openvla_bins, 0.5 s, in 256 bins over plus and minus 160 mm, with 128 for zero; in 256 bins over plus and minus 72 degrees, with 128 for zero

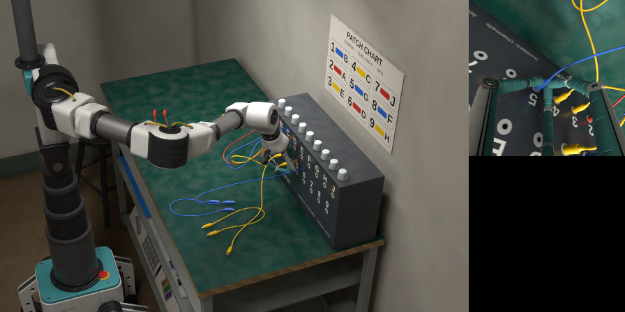R 175 50 2245, 31 58 75, -52 -56 64, 4, tips 0 -13 197, 4 6 196, -4 5 198. Base. Camera 1489, 0 -81 -59

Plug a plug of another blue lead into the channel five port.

131 127 128 141 125 132 42 128 128 128 128 128 128 127 127 129 128 128 128
